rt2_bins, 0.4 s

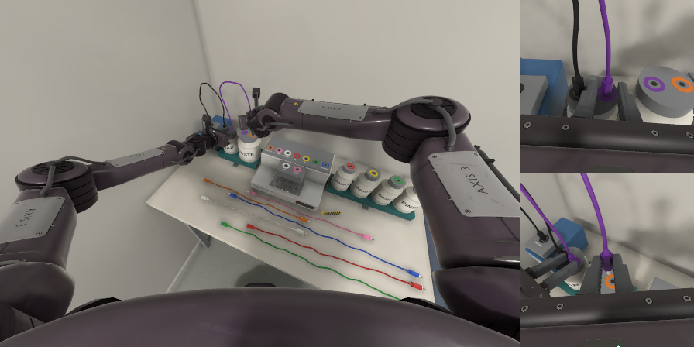R 731 36 255, 84 17 -52, 20 -98 0, 14. L 777 140 163, 83 -46 -33, -49 -87 0, 26. Base. Head 0 52. Camera 134 1 673, 61 0 -79, 0 -100 0

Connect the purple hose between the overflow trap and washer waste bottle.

0 130 133 126 128 128 128 236 101 148 146 128 128 128 195 128 128 128 128 128
